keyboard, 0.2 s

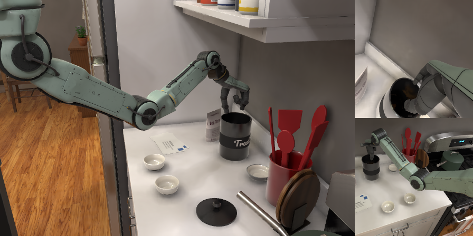R 239 486 1241, 6 100 5, 94 -8 32, 33, tips 20 21 149, 20 92 150, 8 53 87, -13 49 79. Camera 707, 0 39 92, 100 0 0

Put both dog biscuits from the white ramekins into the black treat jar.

> a13 r15 s11 i3 l4 z15 thumb 0 -7 0 index 0 8 0 middle 0 0 2
